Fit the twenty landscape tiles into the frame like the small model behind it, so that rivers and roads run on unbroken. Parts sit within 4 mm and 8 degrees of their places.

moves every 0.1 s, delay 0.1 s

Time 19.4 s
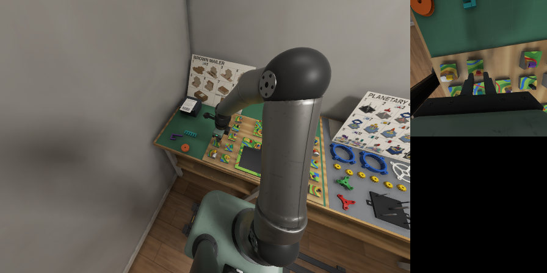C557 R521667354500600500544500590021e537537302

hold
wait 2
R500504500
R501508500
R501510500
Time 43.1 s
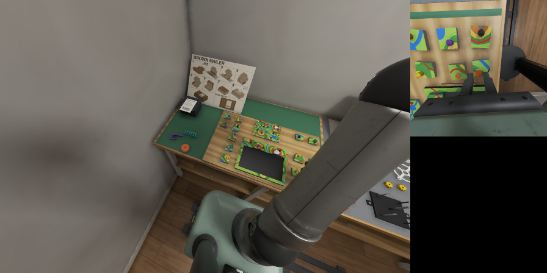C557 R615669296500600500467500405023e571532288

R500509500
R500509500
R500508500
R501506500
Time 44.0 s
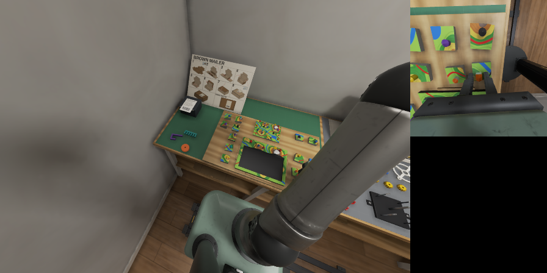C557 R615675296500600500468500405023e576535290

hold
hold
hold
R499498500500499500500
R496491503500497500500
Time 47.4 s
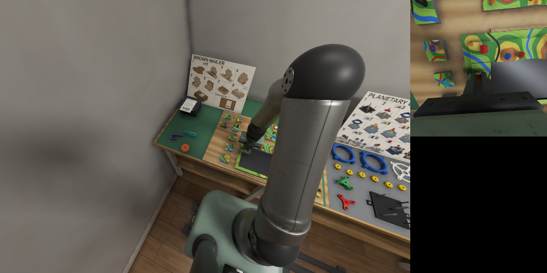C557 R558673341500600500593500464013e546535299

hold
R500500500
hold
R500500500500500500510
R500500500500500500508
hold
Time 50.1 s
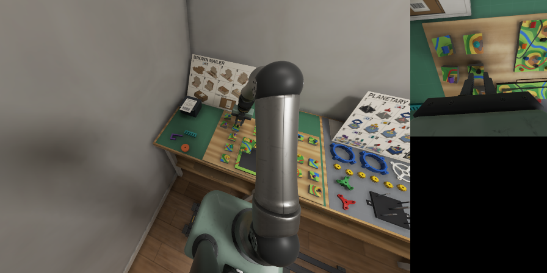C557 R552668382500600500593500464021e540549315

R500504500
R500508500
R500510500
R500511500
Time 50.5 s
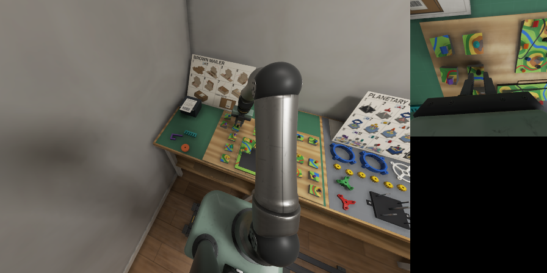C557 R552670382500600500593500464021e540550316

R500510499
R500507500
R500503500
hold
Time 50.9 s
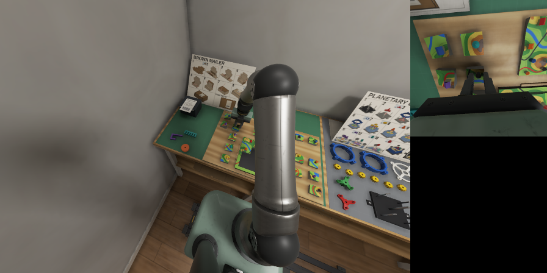C557 R552674382500600500593500464021e540552318

hold
hold
R500500500500500500478
hold
hold
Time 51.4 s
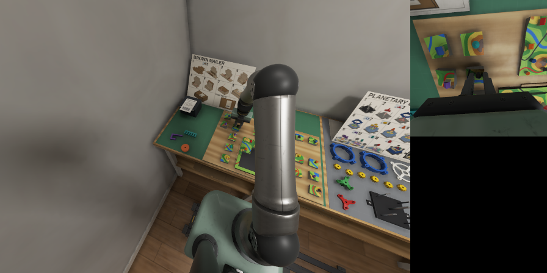C557 R552674382500600500593500464012e540552318

hold
R500495500
R500487500
R503478493
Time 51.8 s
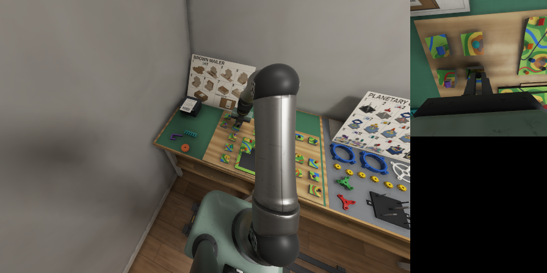C557 R552672382500600500593500464011e540552317

R510471480
R517472464500501500500
R524481451
R528490444
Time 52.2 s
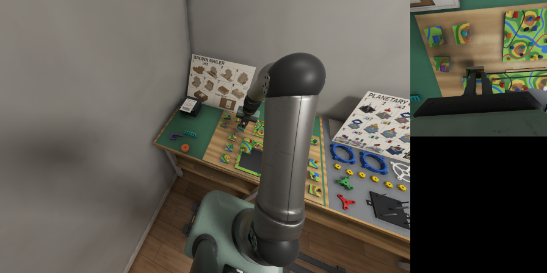C557 R557661370500600501593501464011e542542308

R529496441499501500500
R526499444
R523500451
R518504463
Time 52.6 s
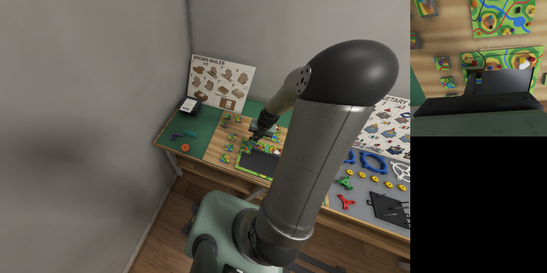C557 R569659346500600500593501463011e548531294

R511512478
R504515491
R501513498
R500508500
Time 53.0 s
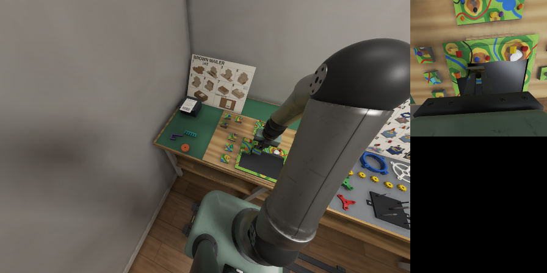C557 R573664337500600500593500463011e552530291

hold
R500501500
hold
hold
hold
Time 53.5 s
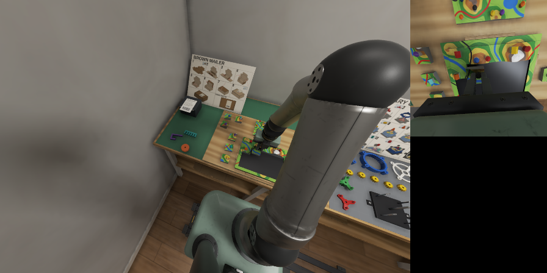C557 R573666337500600500593500463011e552531293

R500502500
R501505500
R501510500
R500513500
R499512502
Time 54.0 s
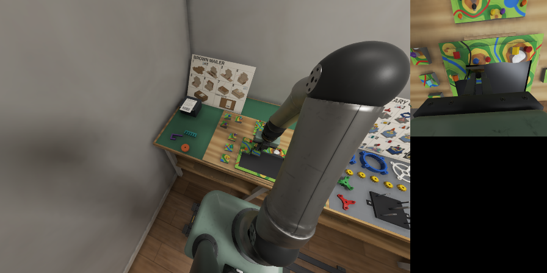C557 R574668337500600500593500463011e553532295

R498509503
R499506503
R500504501
hold
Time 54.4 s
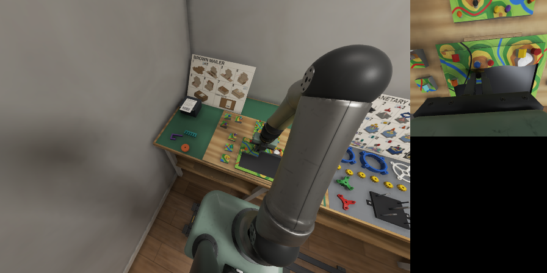C557 R573672338500600500593500463011e554535299

hold
hold
R500500501500501500513
hold
hold
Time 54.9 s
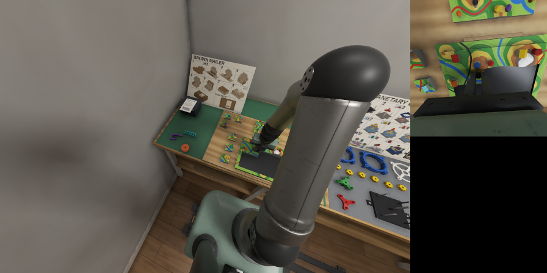C557 R573673338500600500593500462011e554535299

hold
R499496499
R499488499
R498483504500502500500
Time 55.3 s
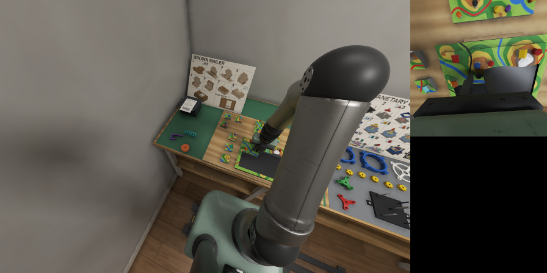C557 R573672338500600500592500462024e553535298

R495482512500507500500
R487487526500516500500
R478494543500527499500
R472500554500534500500
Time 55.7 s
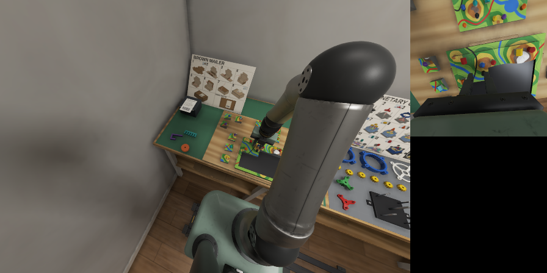C557 R570665344500600500587500451024e549533296

R470501557500536500500
R471500557500537500500
R471500557500537500500
R471500557501536500500
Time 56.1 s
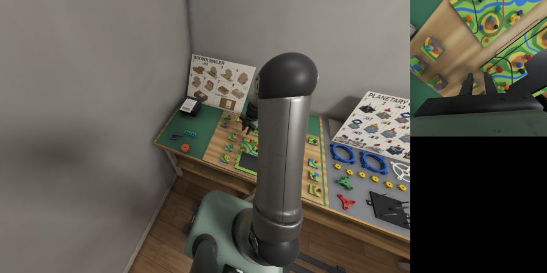C557 R558665368500600499549499413024e536543308

R471500557501536500500
R472500554501535500500
R476500548501531500500
R482502536501523500500
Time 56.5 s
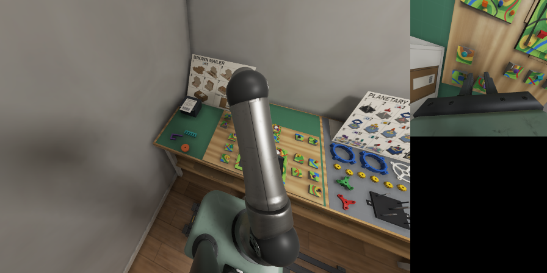C557 R545665393500600499497499400024e524558320

R490507521500514500500
R496510509500506500500
R499509503501502500500
R500506501
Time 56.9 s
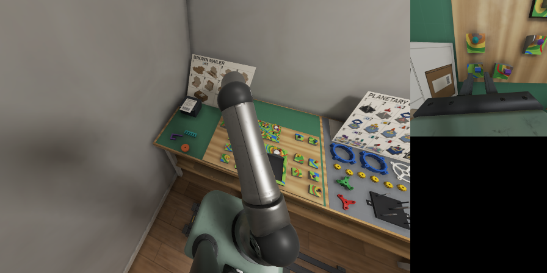C557 R540668404500600499473499404024e521568325

R500503500
hold
R500500500
hold
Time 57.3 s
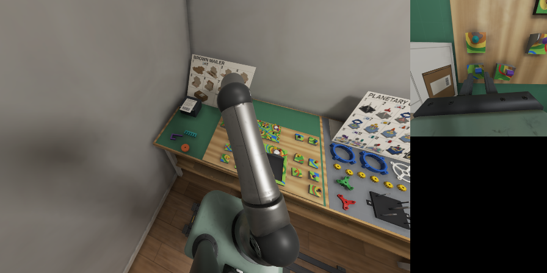C557 R539669404500600500473500404024e521569326

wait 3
R501503500
R501506499
R501508499500499500500
R501508500
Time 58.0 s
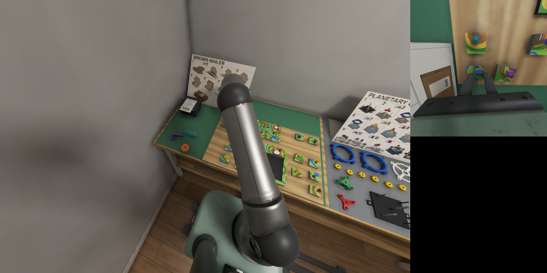C557 R540671404500600500473500404024e521569326

R500507500e497505502
R500505500
hold
hold
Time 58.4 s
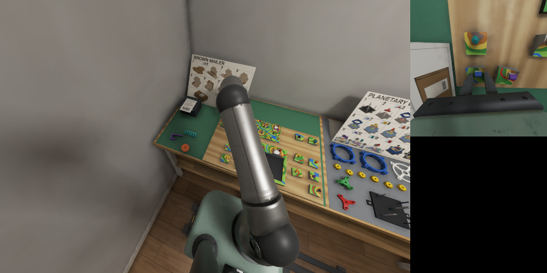C557 R540674404500600500474500404024e521571327

hold
R499500500500500500475
hold
hold
hold
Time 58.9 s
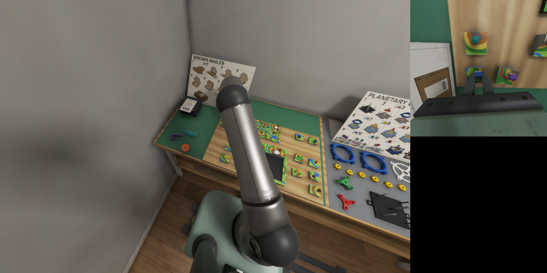C557 R540674404500600500474500404015e521571327

R500499500
R501492499500499500500
R503482496500495500500
R509473486500482500500
R516471474500468500500
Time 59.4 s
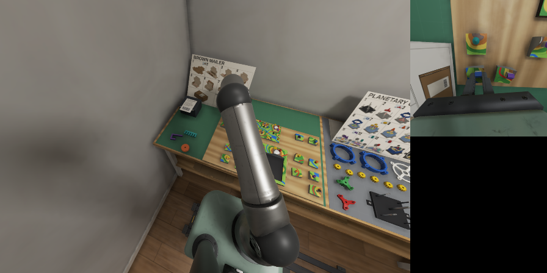C557 R540670403500600500477500403015e521568325

R521476466499458500500
R523486461499452500500
R524494459499449500500
R525497459499448500500
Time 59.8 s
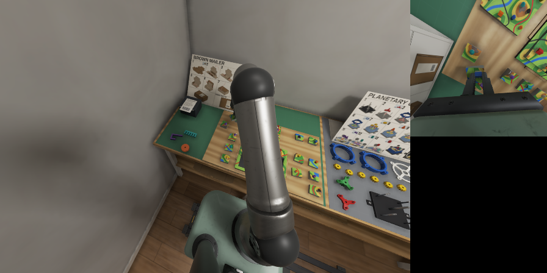C557 R549660389500600500536500407015e529552316

R524499460499448500500
R524500460500449500500
R524500460500449500500
R525500460499448500500
